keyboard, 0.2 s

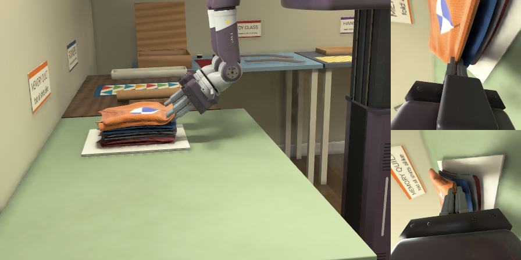R -97 364 1581, -81 58 -10, 58 81 7, 8. L -83 362 1433, -81 58 -10, 57 82 7, 7. Base. Camera 456, -1 27 96, 100 3 0

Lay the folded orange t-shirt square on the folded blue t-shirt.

R> a3 r4 s1 z19 L> a1 r3 e1 z19
